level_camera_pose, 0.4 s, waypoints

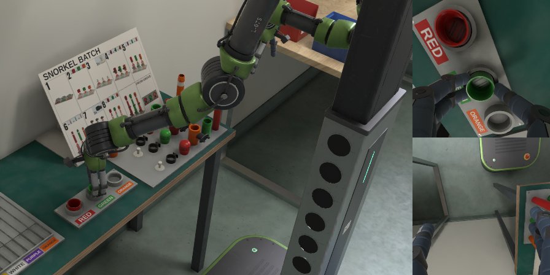R 296 1013 1737, 0 100 -1, -60 0 -80, 126, tips 0 -75 146, 12 74 147, -12 74 147. L -195 1184 1242, 1 100 -2, -42 2 91, 30, tips 0 24 145, 12 -23 146, -12 -23 146. Base. Camera 1984, 6 62 79, 99 -10 0
R574753684500600499440500420126t500500500i500500500m500500500 L451796560501600498458502591030t500500500i500500500m500500500 B500500500

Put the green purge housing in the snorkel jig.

L451792561500600498458502591039t500505500i500495500m500495500
